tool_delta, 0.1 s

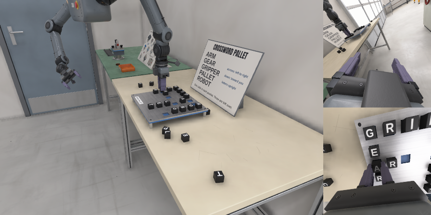R -5 416 1084, 0 100 0, 37 0 -93, 24. L -596 455 1317, 64 20 -75, -68 60 -42, 94. Base. Camera 1324, -1 45 89, 100 2 0

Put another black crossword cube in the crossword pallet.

R500501502500500500491 L500500500 B500500500
